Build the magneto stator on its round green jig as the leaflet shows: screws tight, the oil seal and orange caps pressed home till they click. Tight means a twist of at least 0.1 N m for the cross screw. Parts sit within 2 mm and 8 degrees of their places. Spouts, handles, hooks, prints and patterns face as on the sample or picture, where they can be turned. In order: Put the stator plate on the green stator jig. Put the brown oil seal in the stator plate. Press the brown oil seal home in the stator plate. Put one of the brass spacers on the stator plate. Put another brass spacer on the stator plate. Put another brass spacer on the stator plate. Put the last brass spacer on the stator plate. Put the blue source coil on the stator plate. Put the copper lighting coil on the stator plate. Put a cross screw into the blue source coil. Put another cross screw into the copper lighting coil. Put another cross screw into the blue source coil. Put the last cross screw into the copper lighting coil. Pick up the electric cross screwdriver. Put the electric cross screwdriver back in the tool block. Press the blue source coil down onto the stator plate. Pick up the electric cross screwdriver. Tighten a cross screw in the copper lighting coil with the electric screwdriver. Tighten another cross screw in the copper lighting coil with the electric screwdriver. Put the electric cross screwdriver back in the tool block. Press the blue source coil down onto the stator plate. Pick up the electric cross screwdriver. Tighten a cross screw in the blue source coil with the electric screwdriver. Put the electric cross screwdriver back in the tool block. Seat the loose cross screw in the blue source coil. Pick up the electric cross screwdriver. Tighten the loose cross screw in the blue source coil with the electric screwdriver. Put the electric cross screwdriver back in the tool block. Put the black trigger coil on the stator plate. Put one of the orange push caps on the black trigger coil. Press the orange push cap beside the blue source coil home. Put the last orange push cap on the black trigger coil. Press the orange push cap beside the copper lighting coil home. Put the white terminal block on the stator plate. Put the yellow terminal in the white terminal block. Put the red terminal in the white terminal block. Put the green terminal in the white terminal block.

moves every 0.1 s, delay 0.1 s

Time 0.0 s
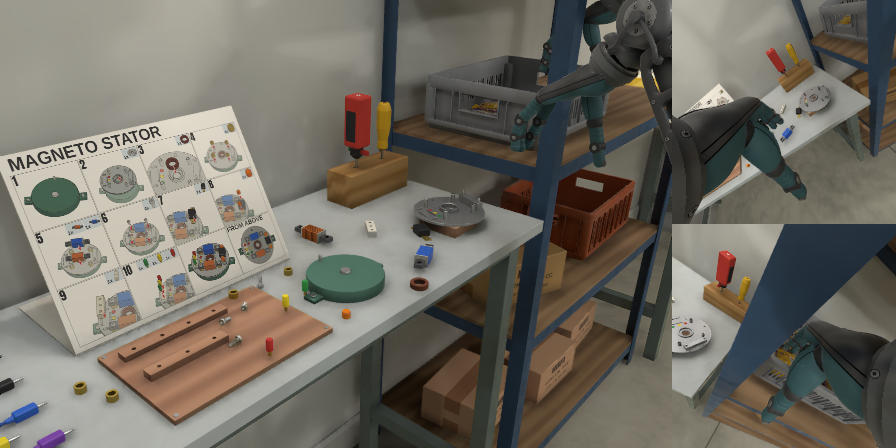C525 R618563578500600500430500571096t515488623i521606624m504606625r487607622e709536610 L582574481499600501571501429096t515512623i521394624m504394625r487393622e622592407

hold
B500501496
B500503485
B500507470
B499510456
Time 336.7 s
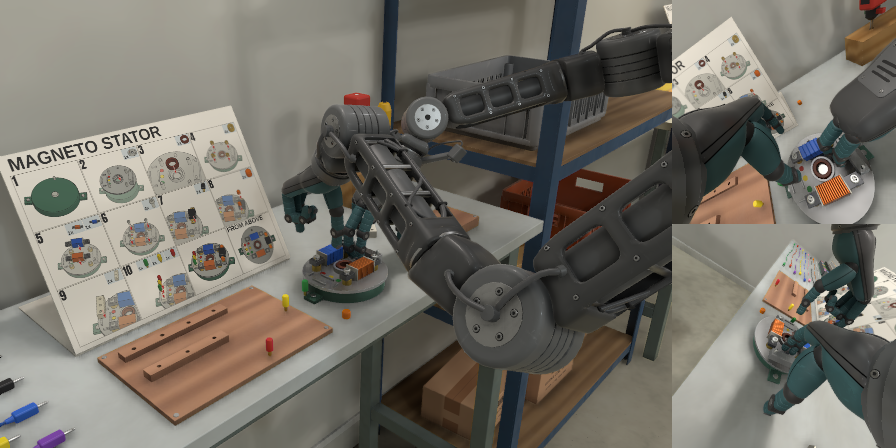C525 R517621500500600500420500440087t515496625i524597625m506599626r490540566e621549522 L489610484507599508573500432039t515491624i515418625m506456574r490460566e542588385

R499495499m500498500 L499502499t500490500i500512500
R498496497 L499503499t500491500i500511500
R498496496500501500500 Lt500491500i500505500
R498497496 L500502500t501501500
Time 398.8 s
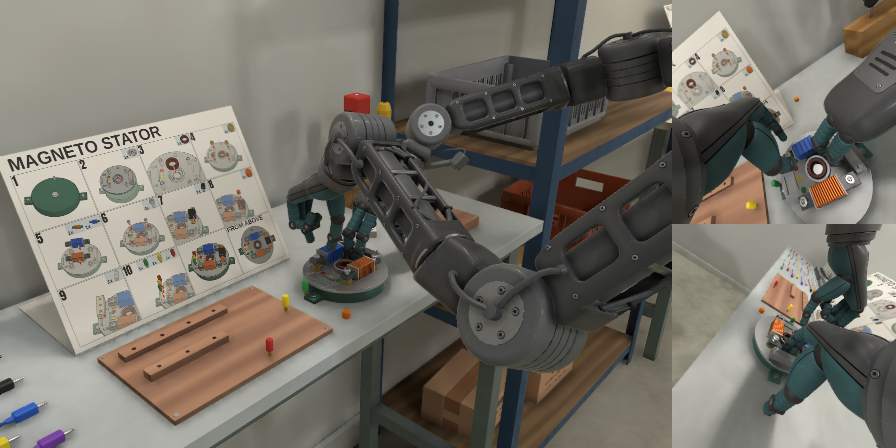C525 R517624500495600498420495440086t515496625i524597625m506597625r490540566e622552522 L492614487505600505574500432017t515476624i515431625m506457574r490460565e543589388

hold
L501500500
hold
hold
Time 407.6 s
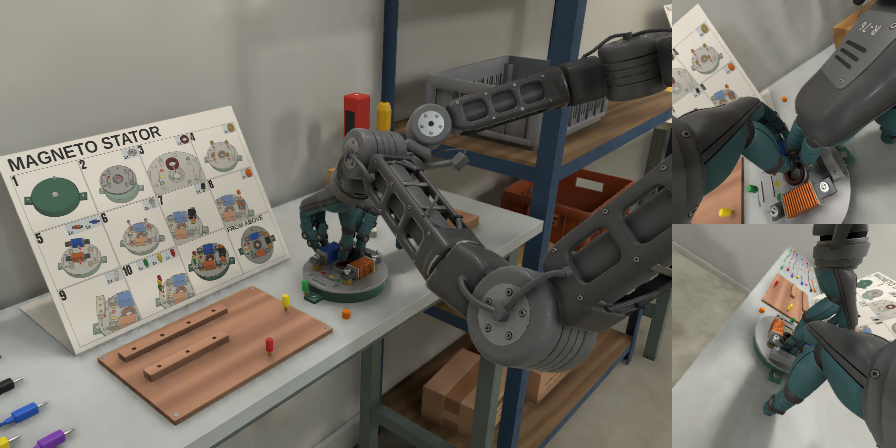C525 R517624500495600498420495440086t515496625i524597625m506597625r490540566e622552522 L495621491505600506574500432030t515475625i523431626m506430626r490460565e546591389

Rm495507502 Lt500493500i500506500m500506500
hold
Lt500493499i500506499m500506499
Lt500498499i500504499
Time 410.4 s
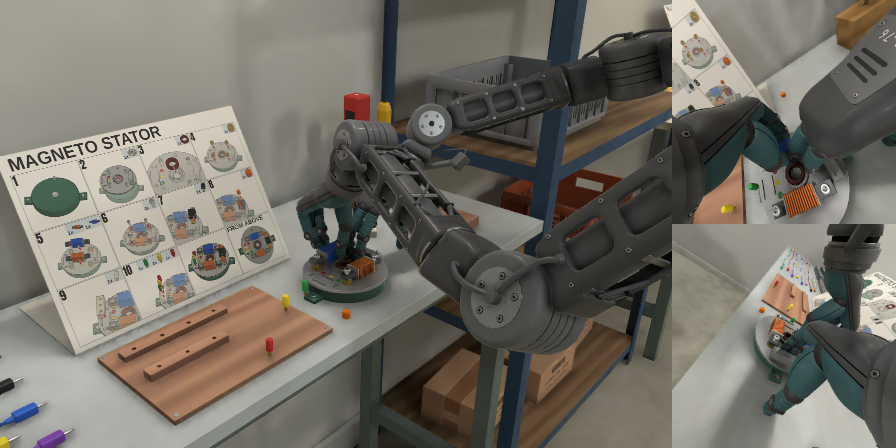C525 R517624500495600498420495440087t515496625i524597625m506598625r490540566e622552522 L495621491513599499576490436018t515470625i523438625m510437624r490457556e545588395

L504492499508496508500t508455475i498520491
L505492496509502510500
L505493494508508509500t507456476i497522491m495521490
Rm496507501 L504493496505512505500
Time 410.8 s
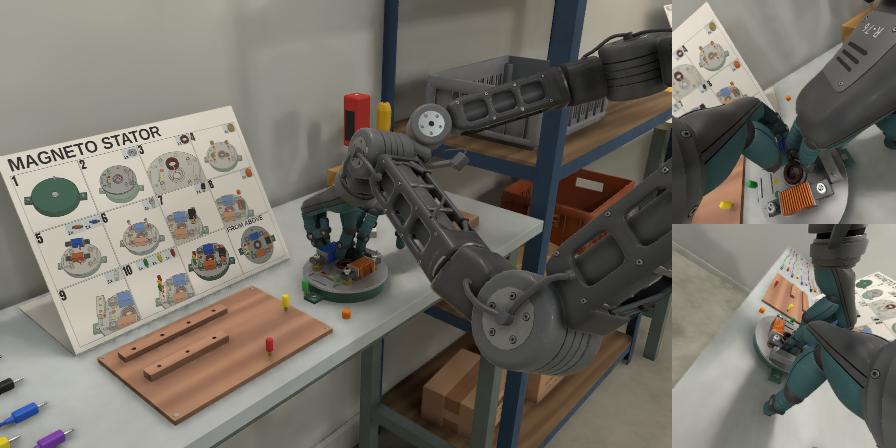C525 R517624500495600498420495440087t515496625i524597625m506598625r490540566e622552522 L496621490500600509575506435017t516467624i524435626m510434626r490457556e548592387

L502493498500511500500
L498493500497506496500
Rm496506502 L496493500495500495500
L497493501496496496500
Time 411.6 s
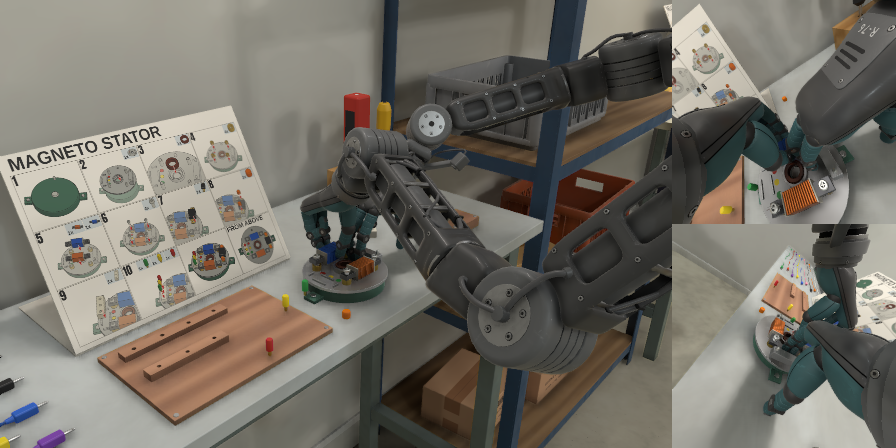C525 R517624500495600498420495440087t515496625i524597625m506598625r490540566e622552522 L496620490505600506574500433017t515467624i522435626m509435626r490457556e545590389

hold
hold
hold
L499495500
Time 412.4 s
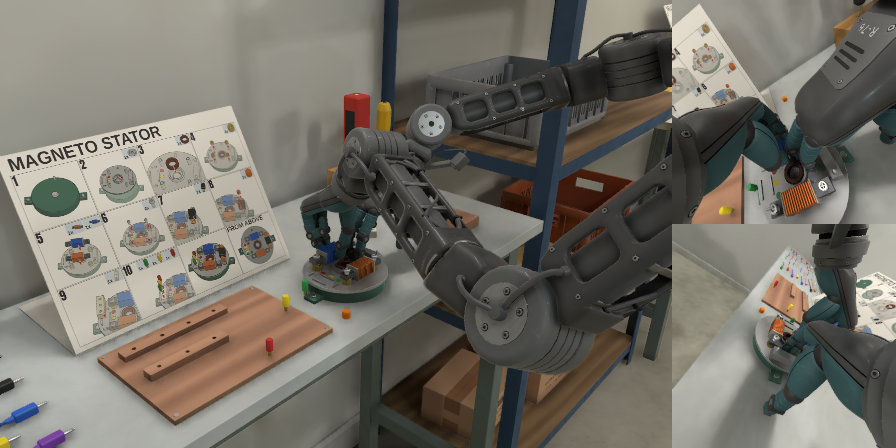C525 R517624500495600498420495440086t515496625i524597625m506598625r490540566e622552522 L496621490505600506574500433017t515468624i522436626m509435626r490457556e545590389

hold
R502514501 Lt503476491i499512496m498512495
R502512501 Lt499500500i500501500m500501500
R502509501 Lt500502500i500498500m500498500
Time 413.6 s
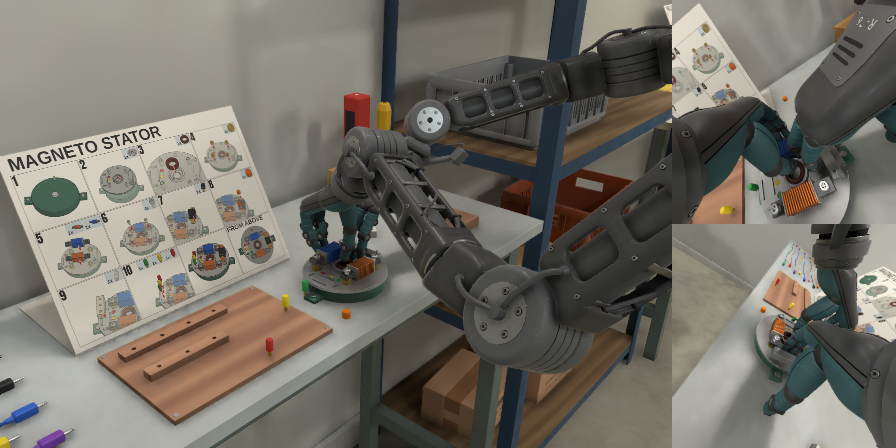C525 R518623500499600500420499440088t515496625i524597625m504601627r490540566e621550522 L495620490505600506574500433035t515478624i523428625m507429625r490459565e545590389

Rm500498499 Lr500500501
Rm501498499
Rm501498499 L499500501
Rm501498499
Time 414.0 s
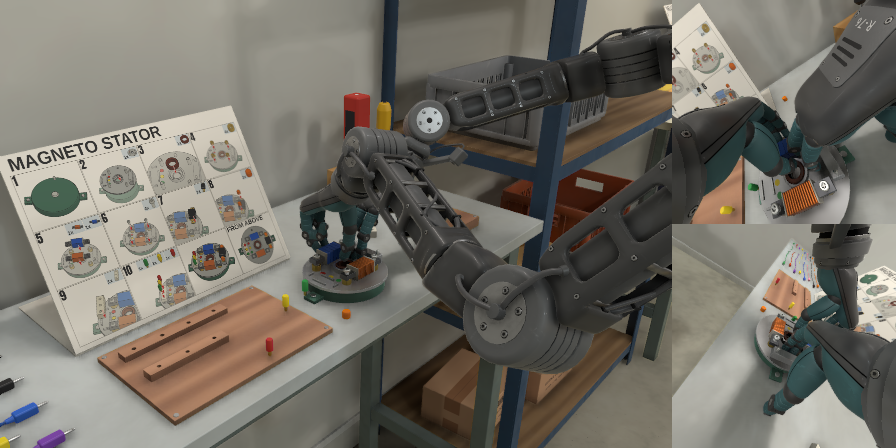C525 R518623500500600500420500441087t515496625i524597625m505599625r490540566e621550522 L495620490505600505574500433034t515478624i523428625m506429625r490460566e545590389

Rm501498500
Rm501498500
hold
hold
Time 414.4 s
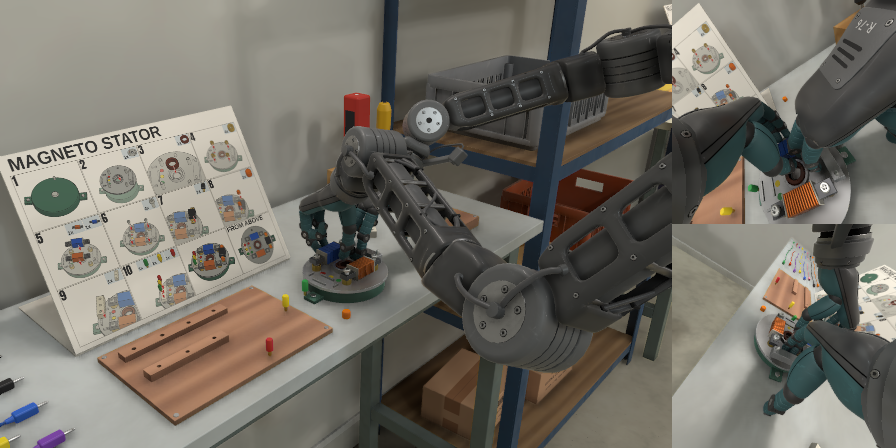C525 R518623500500600500419500441086t515496625i524597625m506598625r490540566e621550522 L495620491505600506574500433034t515478624i523428625m506429625r490460566e545590389

hold
hold
R501490501 L500497500
R503478502e503486509 L500493500
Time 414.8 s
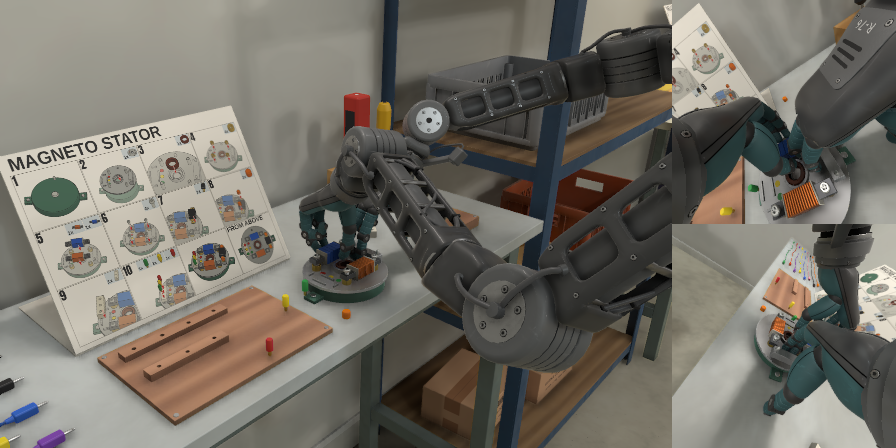C525 R518622500500600500419500441086t515496625i524597625m506597625r490540566e621550522 L495620490505600505574500433034t515478624i523428625m506429625r490460566e545590389

R509471502500502500500e511478517 L500490500
R517471502500505500500 L500490500
R527473500500510500500 L500492499
R533477497500514499500m500501500 L499492499
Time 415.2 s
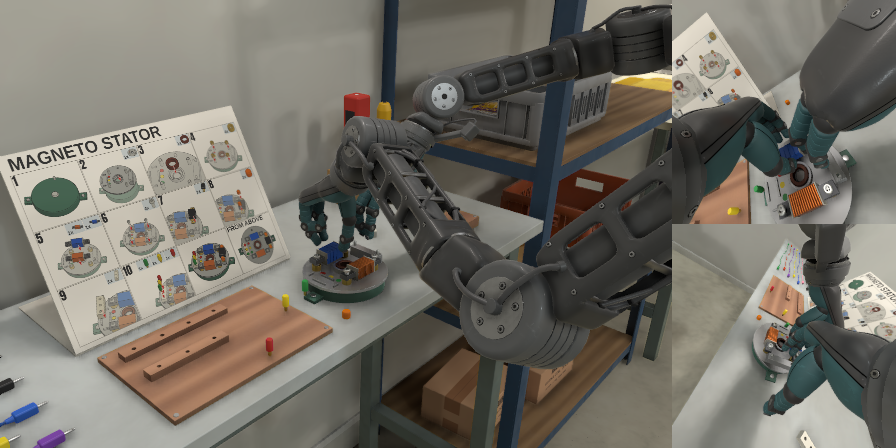C525 R524610501500600501415500447086t515496625i524597625m506597625r490540566e629539531 L495616490505600506574500433034t515478624i523428625m506429625r490460566e544589389

R533484494499516499500 L498491499
R529491491499518500500 L498491498
R526497489500519500500e516477510 L498491497
R525500489500519499500 L498492497
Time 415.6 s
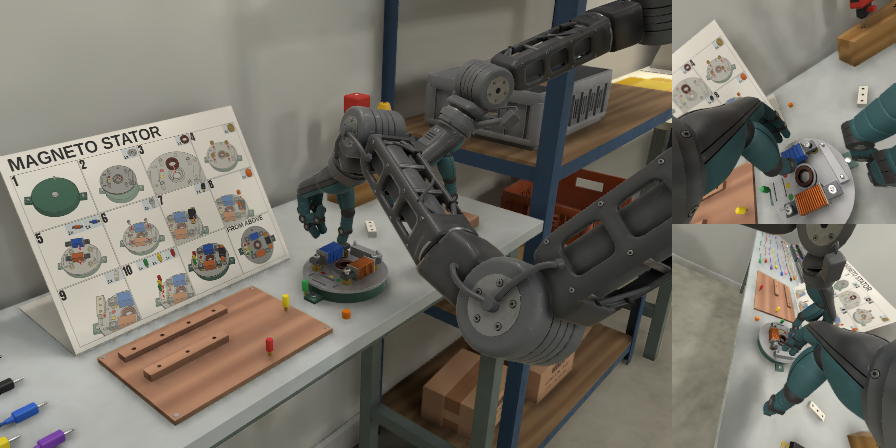C525 R537605497500600501404500470086t515496625i524597625m506598625r490540566e639528538 L494612490505600506574500433034t515478624i523428625m506429625r490460566e543588389

R524501490499518499500 L497492498
R523500490499519500500 L496492498
R523501490500519500500 L497493497
R522501490500519500500 L497494496
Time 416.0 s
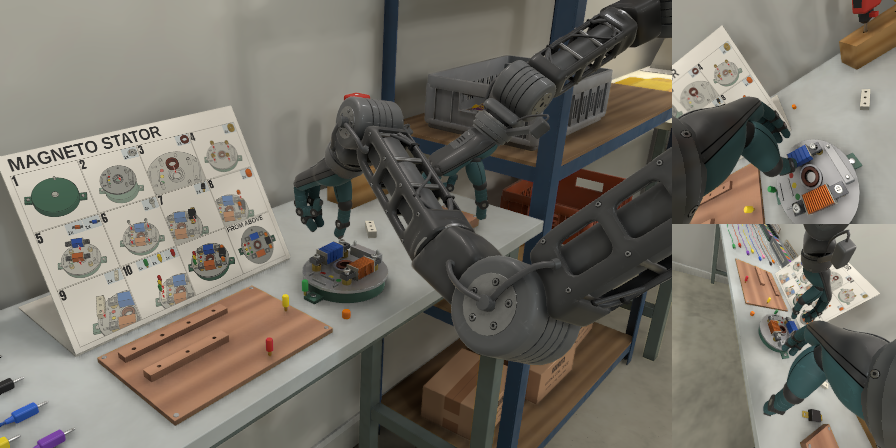C525 R548606493500600500400500497086t515496625i524597625m506598625r490540566e644529541 L493609489505600506574500433034t515478624i523428625m506429625r490460566e542588389

R522501490500519500500e507506503 L498496498
R523501490500519500500e503504501
R523501491500519499500e501506500 L500500500
R523501490500518499500e499508499
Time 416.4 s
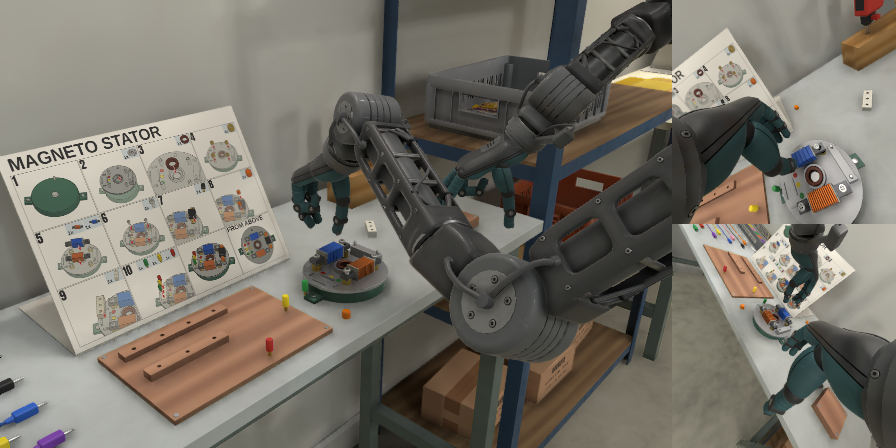C525 R557606489500600500403500525086t515496625i524597625m506598625r490540566e646532542 L493608488505600506574500433034t515478624i523428625m506429625r490460566e542587389

R523500490500518500500
R523501490500519500500
R523501490500519499500
R522501490500518499500
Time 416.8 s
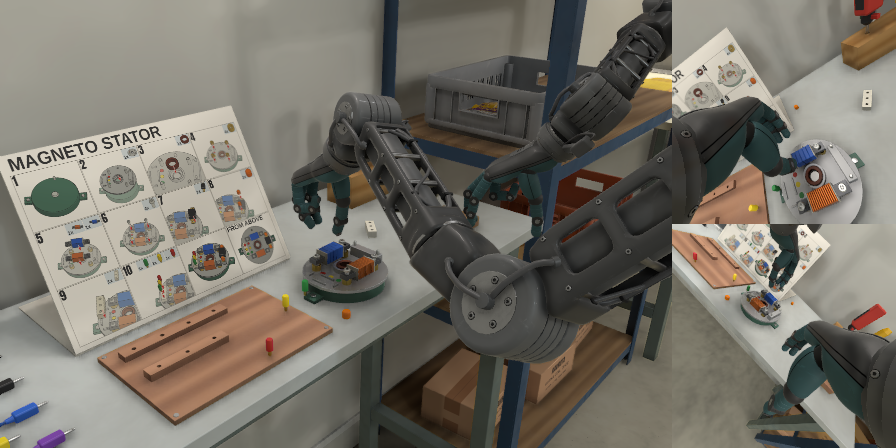C525 R567606484500600500414500551086t515496625i524597625m506598625r490540566e645536541 L493608488505600506574500433034t515478624i523428625m506429625r490460566e541587389

R520501491500516500500
R517500493500513500500e493505496
R510500496500507500500
hold
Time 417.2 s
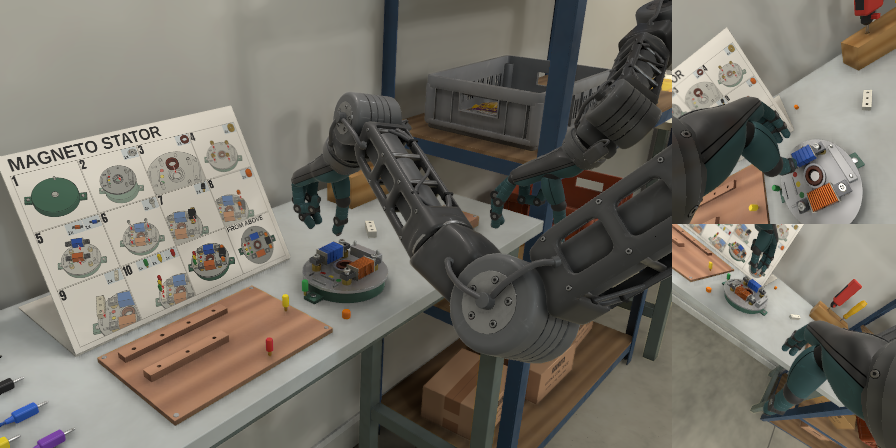C525 R574606481500600500425500566086t515496625i524597625m506598625r490540566e643538539 L493608488505600506574500433034t515478624i523428625m506429625r490460566e542587389

hold
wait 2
L499500498 B500500499
L498500497 B500500497
L497500495500499500500 B500500495
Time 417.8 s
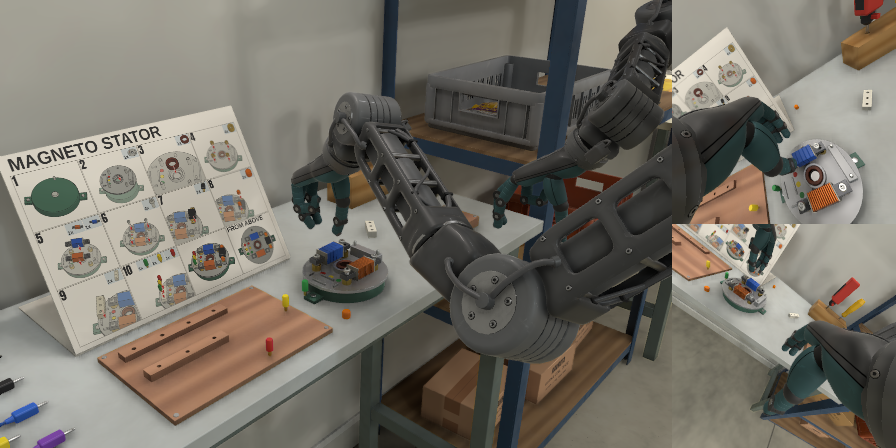C525 R574606481500600500425500566086t515496625i524597625m506598625r490540566e643539539 L492608488505600506574500433034t515478624i523428625m506429625r490460566e541587389

L497500494 B500500494
L496500492500498500500 B500500492
L495500490500498500500 B500500491
L495500489500498500500 B500500489
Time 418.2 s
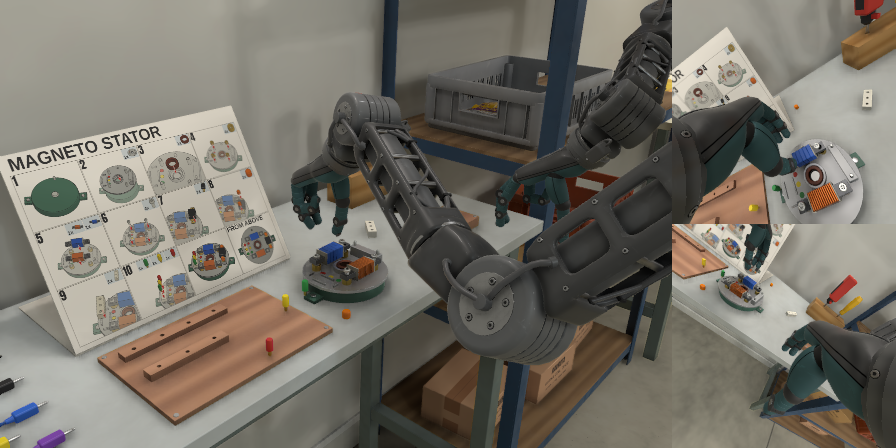C525 R576606483500600500426500568086t515496625i524597625m506598625r490540566e646539539 L492608488505600506574500433034t515478624i523428625m506429625r490460566e541587389

L494500487500498500500 B500500488
L493500486500497500500 B500500487
L492500484500497500500 B500500486
L492500483500497500500 B500500484
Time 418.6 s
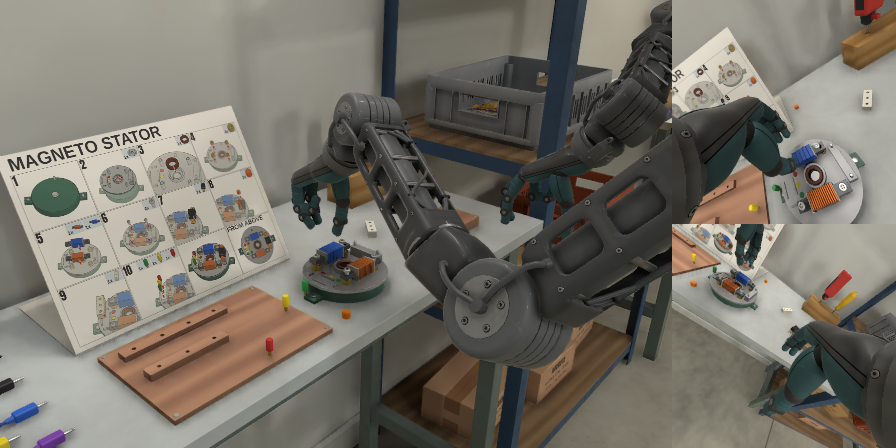C525 R579606485500600500429500570086t515496625i524597625m506598625r490540566e651539539 L492608488505600506574500433034t515478624i523428625m506429625r490460566e539588388

L491501482500496500500 B500500482
L491501481500496500500 B500500481
L490500479500496500500 B500500481
L490500478500496500500 B500500480
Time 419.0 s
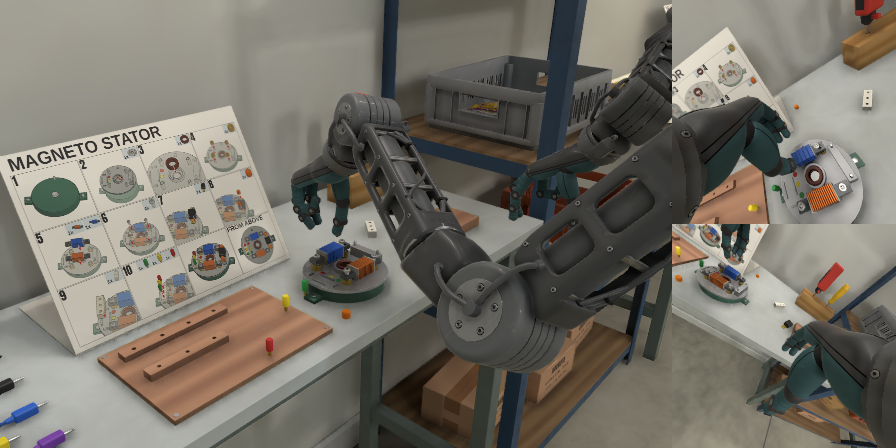C525 R583606489500600500433500574086t515496625i524597625m506598625r490540566e658539538 L492608488505600506574500433034t515478624i523428625m506429625r490460566e538589387

L489500478500496500500 B500500479
L489500478500496500500 B500500478
L489500476499495500500 B500500477
L489501475500495499500 B500500477
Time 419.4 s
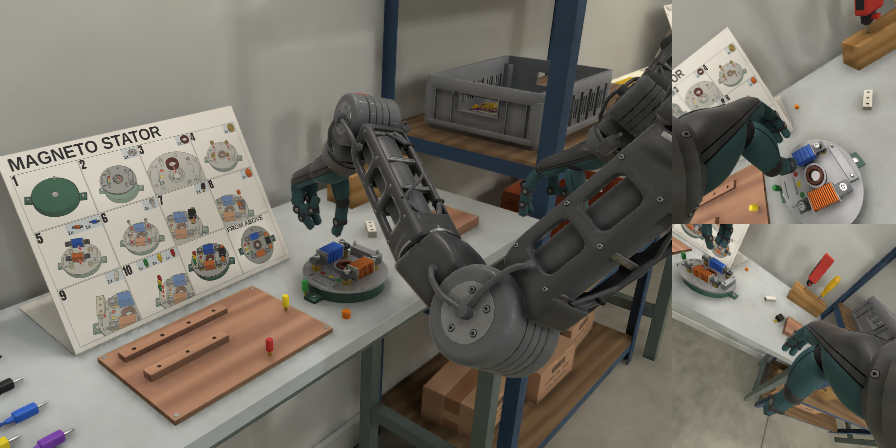C525 R588606492500600500438500578086t515496625i524597625m506598625r490540566e666539537 L492608488505600506574500433034t515478624i523428625m506429625r490460566e536589387

L488501475500495499500 B500500476
L487500475500495500500 B500500476
L487500474500495500500 B500500475
L488500473500495500500 B500500475
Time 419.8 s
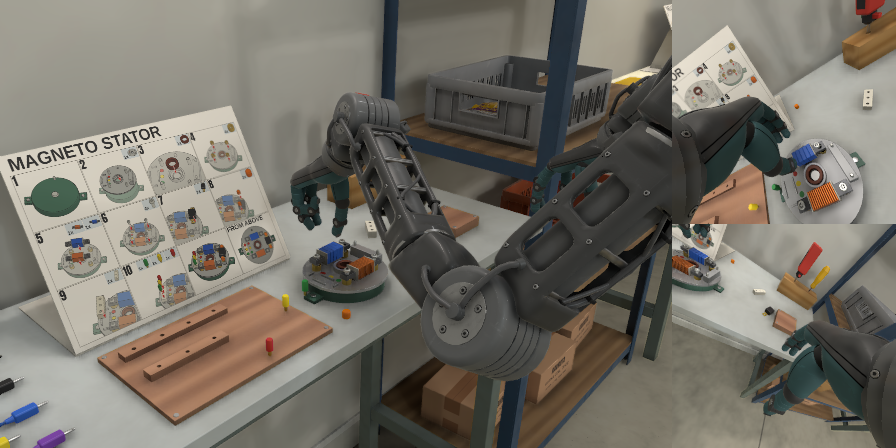C525 R594606496500600500444500583086t515496625i524597625m506598625r490540566e675539535 L492608488505600506574500433034t515478624i523428625m506429625r490460566e533590386

L488501473499495500500 B500500475
L488500474499495500500 B500500475
L487500474500495500500 B500500475
L487500474500495500500 B500500475
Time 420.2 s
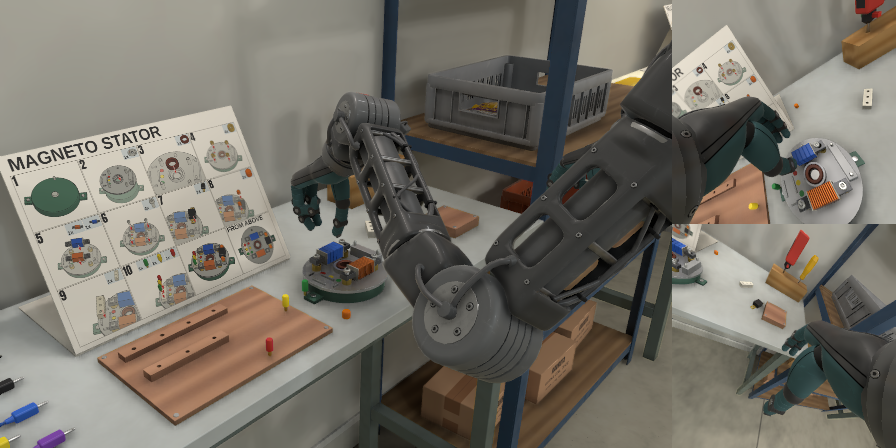C525 R600606500500600500450500587086t515496625i524597625m506598625r490540566e684539532 L492608488505600506574500433034t515478624i523428625m506429625r490460566e531589385

L487501474500495500500 B500500475
L488501474500495500500 B500500476
L488500475500495500500e499495478 B500500476
L489500475500496500500 B500500477
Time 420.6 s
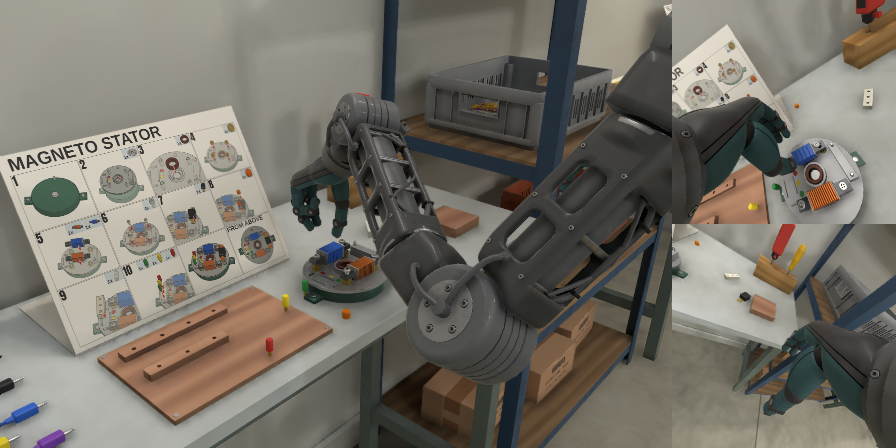C525 R607606502500600500457500590086t515496625i524597625m506598625r490540566e693538529 L492608488505600506574500433034t515478624i523428625m506429625r490460566e529588384

L488500476500496500500 B500500477
L489500477500495500500 B500500478
L490500478500495500500 B500500479
L490500479500496500500 B500500480
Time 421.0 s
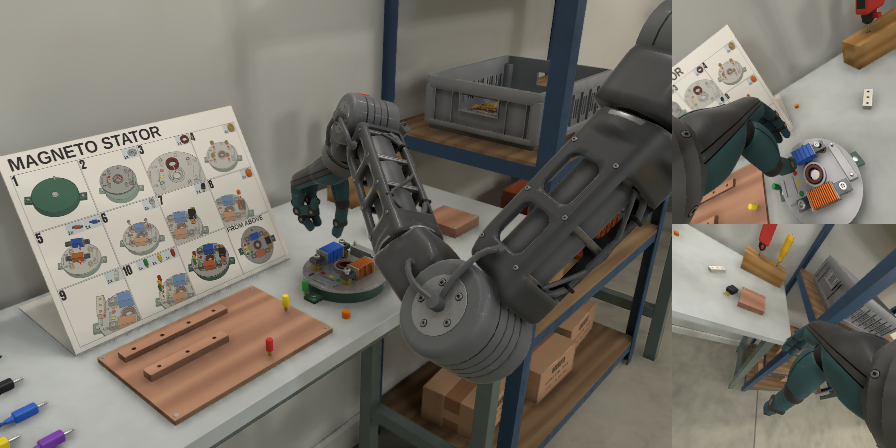C525 R613606504500600500463500593086t515496625i524597625m506598625r490540566e700538525 L493608488505600506574500433034t515478624i523428625m506429625r490460566e528587383

L490500480499497500500 B500500481
L490500481499497500500 B500500482
L491500482500496500500 B500500483
L492501484500496500500 B500500484
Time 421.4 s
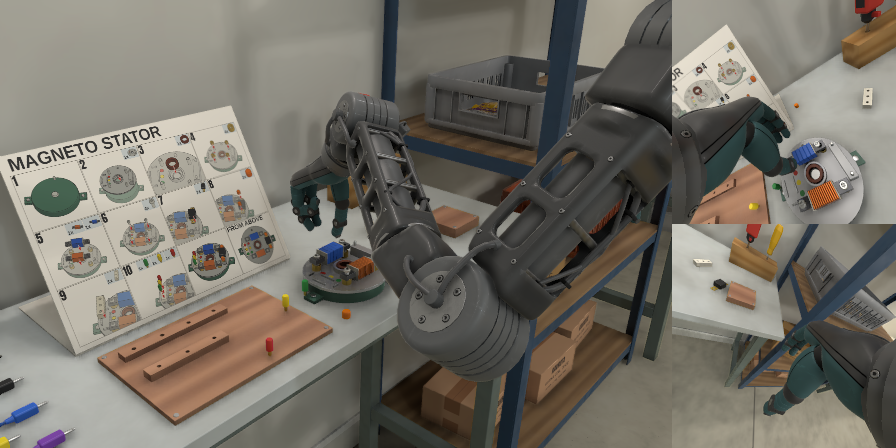C525 R618606506500600500468500595086t515496625i524597625m506598625r490540566e706538521 L492607488505600506574500433034t515478624i523428625m506429625r490460566e528586383

L493501485500497500500 B500500485
L493500486500498500500 B500500487
L494500487500498500500 B500500488
L495500489500498500500 B500500489
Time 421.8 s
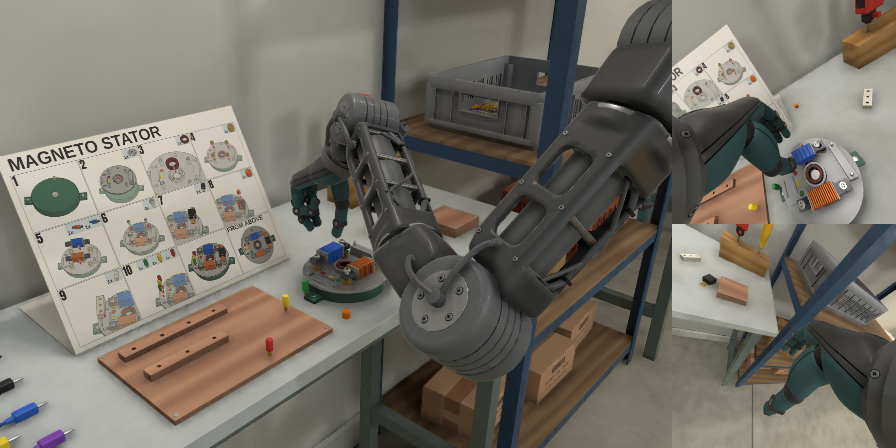C525 R622606507500600500472500596086t515496625i524597625m506598625r490540566e711538519 L492608488505600506574500432034t515478624i523428625m506429625r490460566e528586383

L496500491500498500500 B500500491
L496500493500498500500 B500500493
L497500494 B500500494
L498500495 B500500495
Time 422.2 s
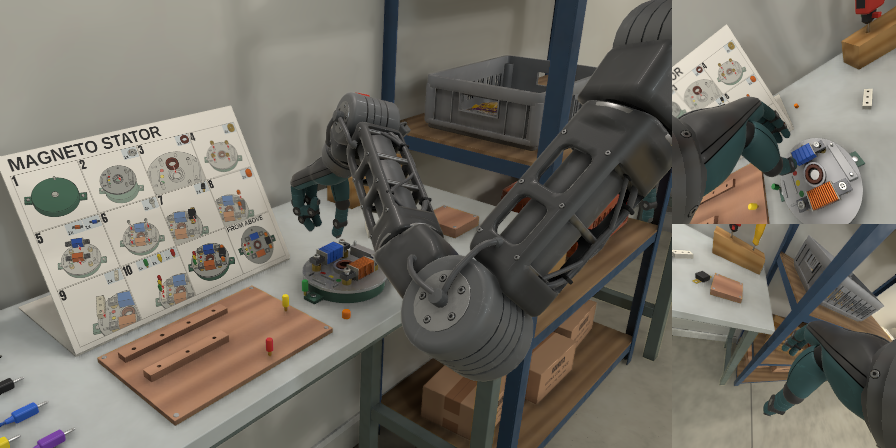C525 R624606507500600500474500597086t515496625i524597625m506598625r490540566e713538517 L493608488505600506574500433034t515478624i523428625m506429625r490460566e528586383

L499500497
L499500499500499500500
hold
hold
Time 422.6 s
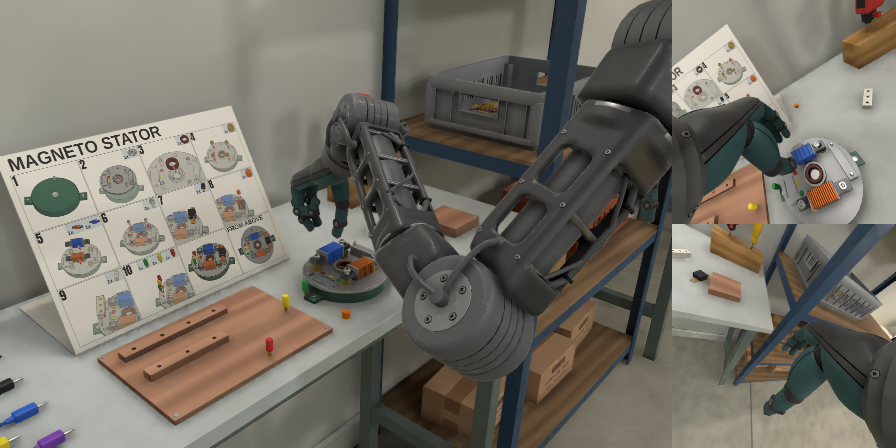C525 R624606507500600500474500597086t515496625i524597625m506598625r490540566e714538517 L492608488505600506574500433034t515478624i523428625m506429625r490460566e529586383

L500500500
Lt500502501i500497501m500499500r500500501
Lt500512502i500486502m500491501r500502510
Lt500524501i499475501m499479502r498493535
Lt500529498i498473498m498474501r497467552
Lt500523497m498475499r497441543
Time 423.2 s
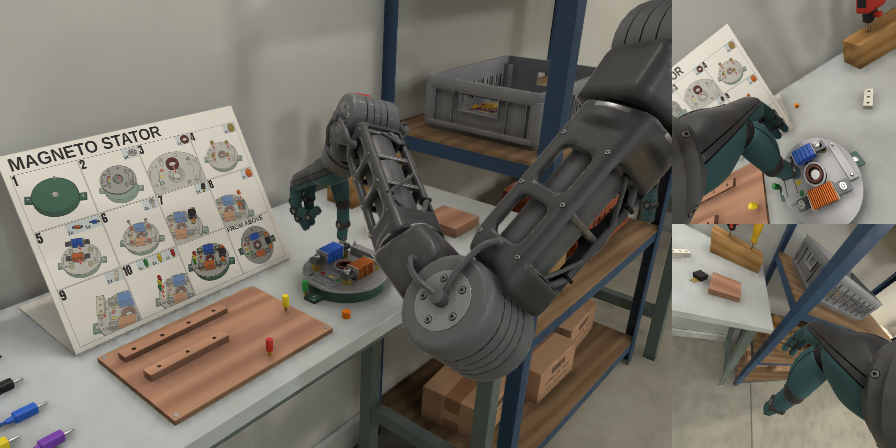C525 R624606507500600500474500597086t515496625i524597625m506598625r490540566e714538517 L492608488505600506574500433078t515500626i523404627m506409627r488453602e529586383

Li498490497r497447520
Lr501465502
Lr501484498
L500499500t500497501i500504501m500503499r501501499
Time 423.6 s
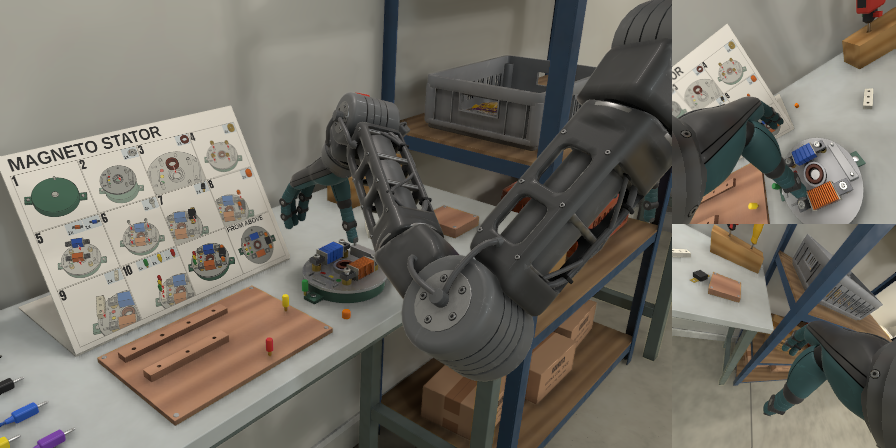C525 R624606507500600500474500597086t515496625i524597625m506598625r490540566e714538517 L492608488505600506574500433096t515512623i521394624m504394626r487396622e529586383

L500490500t500489501i500517501m500511499r500511499
L500479500i500516501m500511500r500511500
L499469503501500499500t500487500i500513500m500513500r500512500
L499465506502500498500t500489500i500506500m500512500r500505500
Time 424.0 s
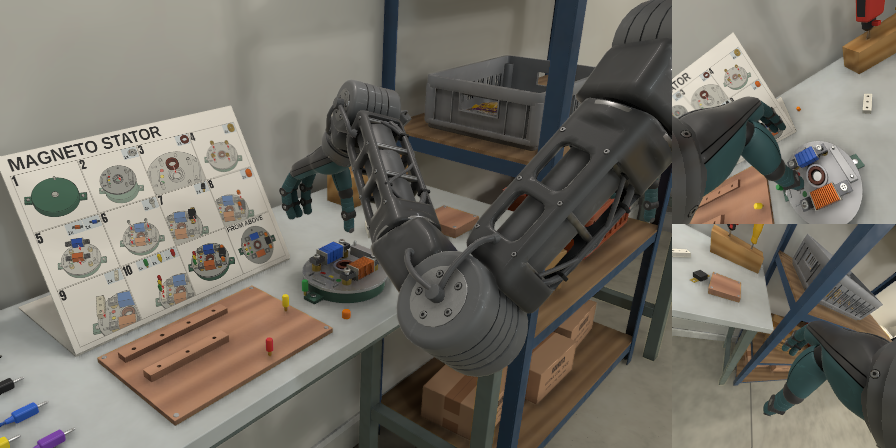C525 R624606507500600500474500597086t515496625i524597625m506598625r490540566e714538517 L492600488506600506574500433076t515500624i521411625m504407625r487408622e526585385

L500465513505500496500i500507500m500503500r500506500
L501467521507500493500t500497500i500502500m500502500r500502500
L502473529510500490500t500489500i500506500m500503500r500503500
L502481535512500488500t500499500i500498500m500502500
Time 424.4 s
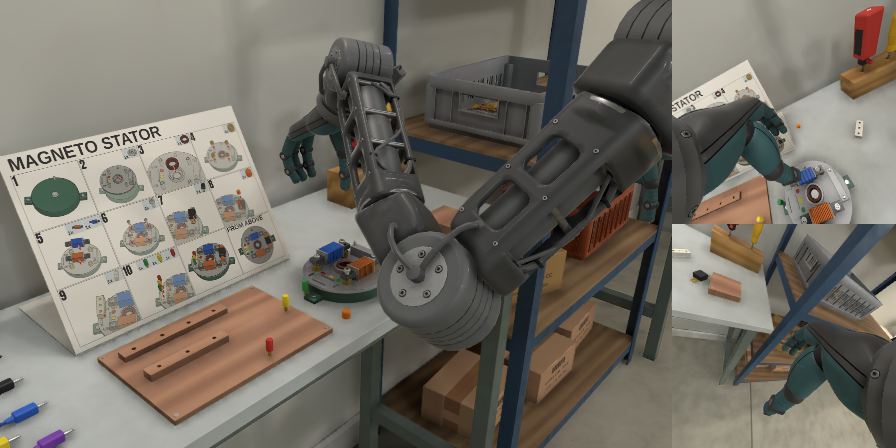C525 R624606507500600500474500597086t515496625i524597625m506598625r490540566e714538517 L493586497515597516574500433061t515491624i521417625m504413625r487414622e522583395

L502491537514500487500m500502500
L502497537514500487500t500504500
L503501537514500488500
L503501537514500488500
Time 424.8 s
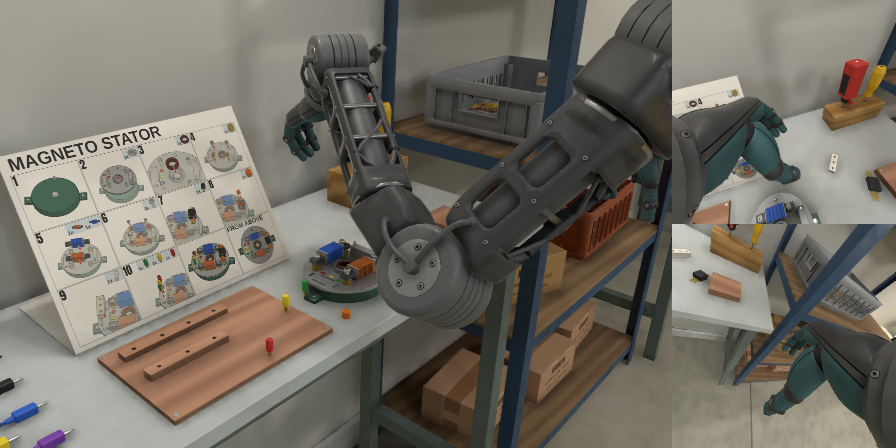C525 R624606507500600500474500597086t515496625i524597625m506598625r490540566e714538517 L495583513533588535574499432061t515491625i521415625m505415625r487415622e525587406

L503502537514500487500
L503502538514500487500
L503502538514500488500
L503503538514500488500
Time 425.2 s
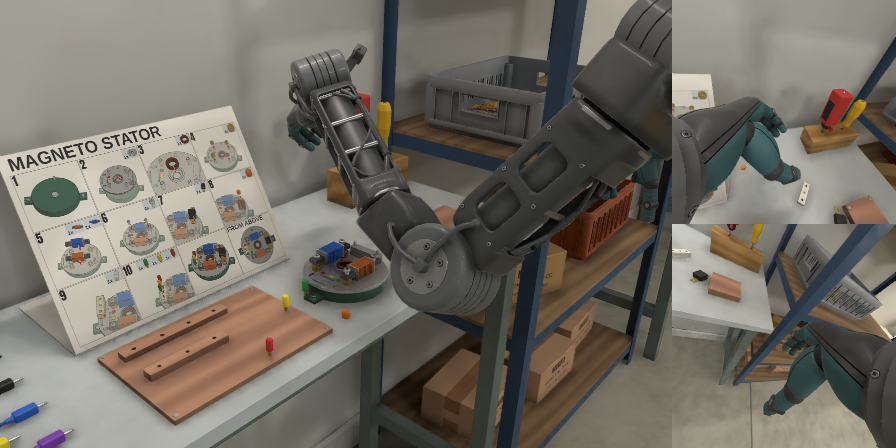C525 R624606507500600500474500597086t515496625i524597625m506598625r490540566e714538517 L497583530549571551573499432061t515491625i521415625m505415625r487415622e530590417

L503503537513500487500
L503503537513499487500
L503502538514499487500
L504503538514500488500
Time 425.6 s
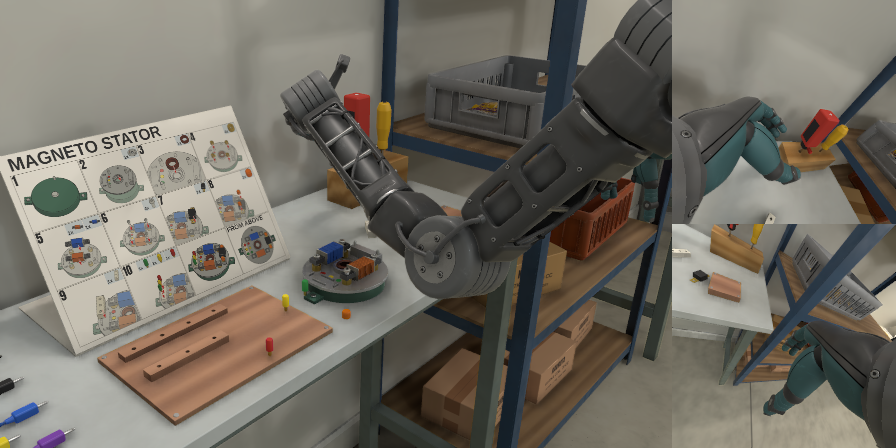C525 R624606507500600500474500597086t515496625i524597625m506598625r490540566e714538517 L498584547561549563573498432061t515491625i521415625m505415625r487415622e536591429

L503503538514500488500
L503503538513499487500
L503505538513500487500
L503508537513500488500
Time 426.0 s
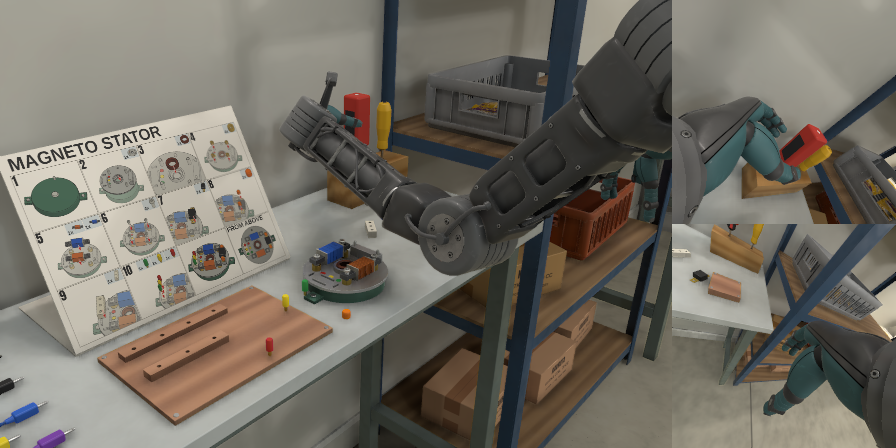C525 R624606507500600500474500597086t515496625i524597625m506598625r490540566e714538517 L500585563568523570572498431061t515491625i521415625m505415625r487415622e541588443

L503514528510499491500
L502520515505499495500
L500516505
L499507501
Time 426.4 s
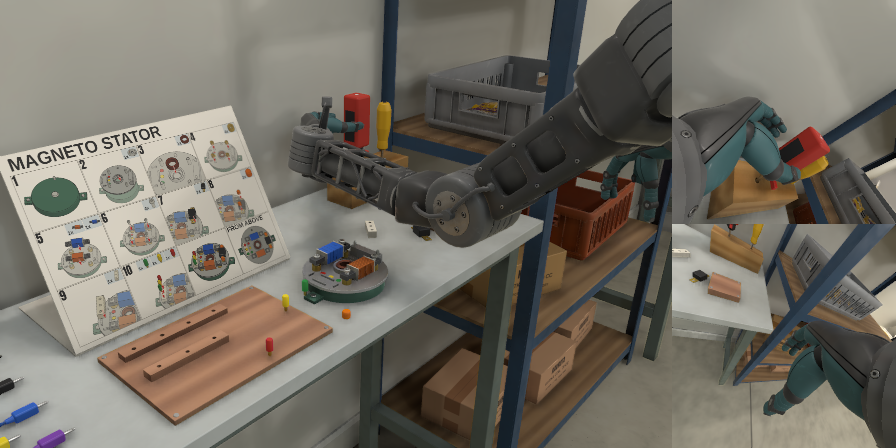C525 R624606507500600500474500597086t515496625i524597625m506598625r490540566e714538517 L501591571569510572572498431061t515491625i521415625m505415625r487415622e544584451

L499500500500500500500
hold
hold
hold
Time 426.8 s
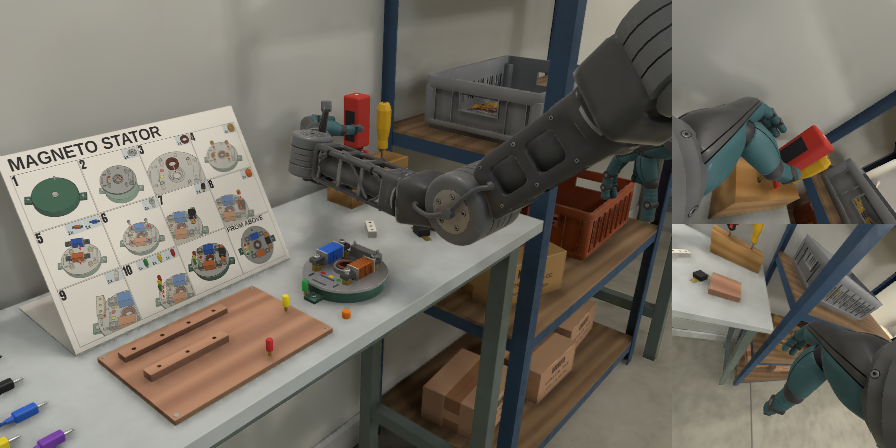C525 R624606507500600500474500597086t515496625i524597625m506598625r490540566e714538517 L501591571569510572572498431061t515491625i521415625m505415625r487415622e544584451

L500500500
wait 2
L505500505
L510500511
L513500513
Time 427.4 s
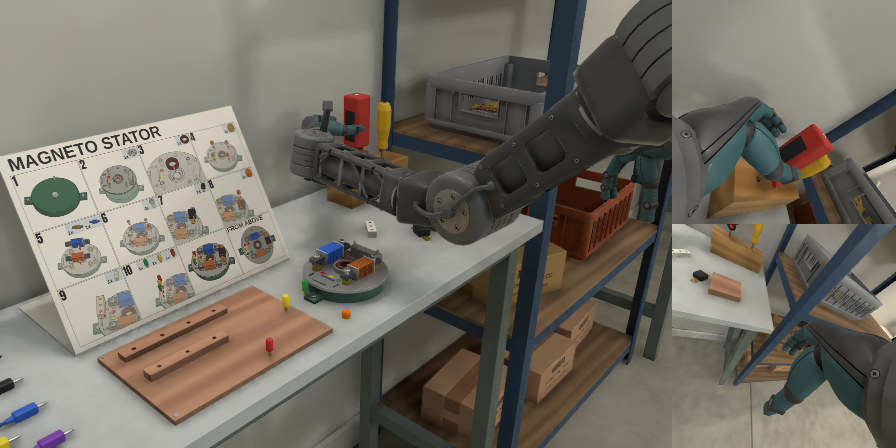C525 R624606507500600500474500597086t515496625i524597625m506598625r490540566e714538517 L503591573569510572572498431061t515491625i521415625m505415625r487415622e545583453

L512500512
L509500509
L506499507
L503500503
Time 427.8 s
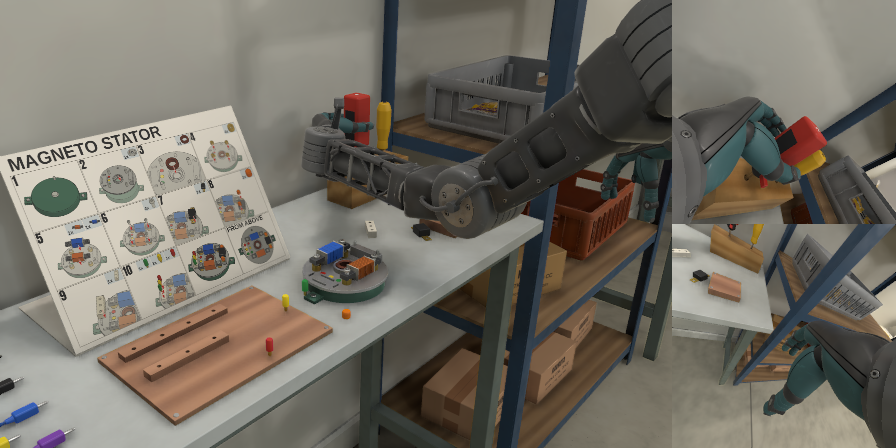C525 R624606507500600500474500597086t515496625i524597625m506598625r490540566e714538517 L507591578569510572572498431061t515491625i521415625m505415625r487415622e546582455

L501500501
hold
L500500500
Lt500495500i500506500m499505500r500505500
hold
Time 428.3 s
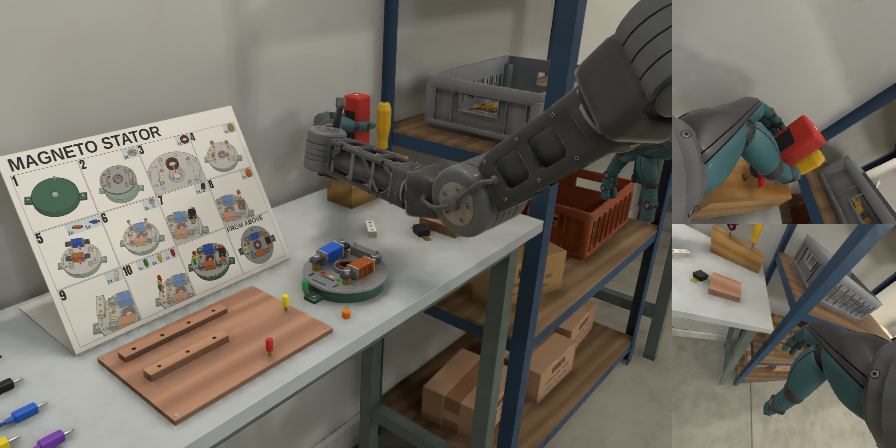C525 R624606507500600500474500597086t515496625i524597625m506598625r490540566e714538517 L507591578569510572572498431061t515491625i521415625m504415625r487415622e547582455

Li500505500m500505500r500505500
Lt500496500i500505500m500505500r500505500
Lt500496500i500505500m500505500r500505500
Lt500496500i500505500m500505500r500505500
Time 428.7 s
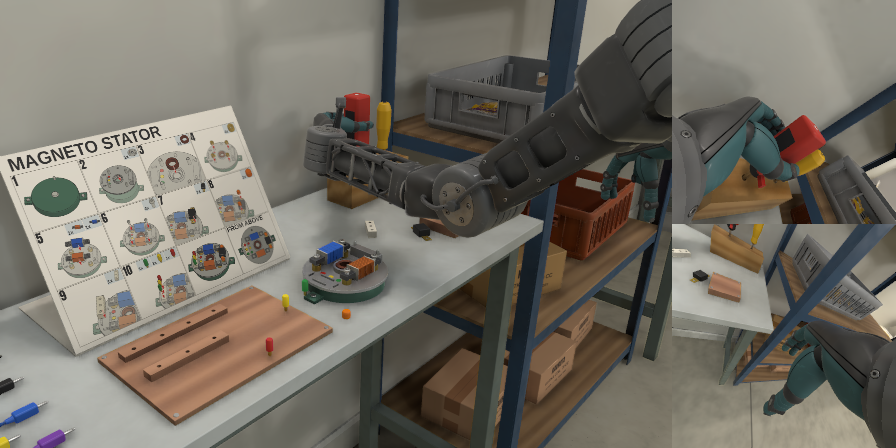C525 R624606507500600500474500597086t515496625i524597625m506598625r490540566e714538517 L507591578569510572572498431048t515485625i521423625m504422625r488422622e547582455

Lt500496500i500504500m500505500r500505500
Lt500496500i500504500m500505500r500505500
Lt500496500i500504500m500505500r500505500
Lt500500499i500504500m501500500r500501500
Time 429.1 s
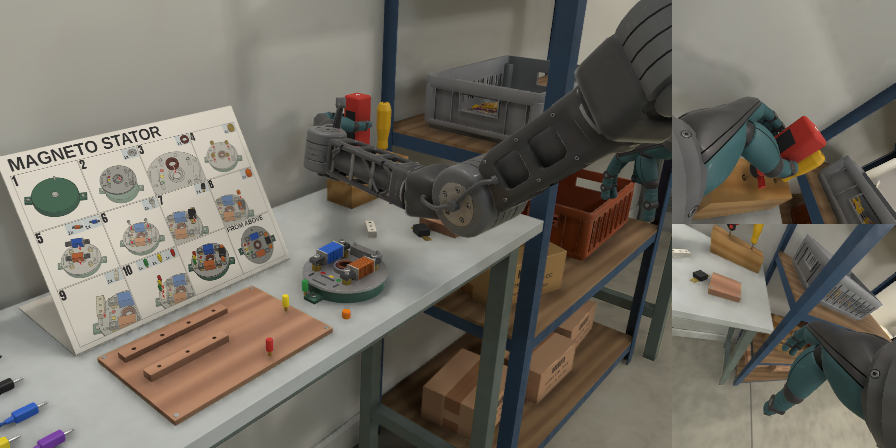C525 R624606507500600500474500597086t515496625i524597625m506598625r490540566e714538517 L507591578569510572572498431040t515482625i521428625m504427625r488427622e547582455

Lt501490498m500502499r500501500
Lt502471493i500512497m500507498r500504499
Lt504457484i500521493m500512496r500506498
Lt505455482i499524492m500514495r501508498
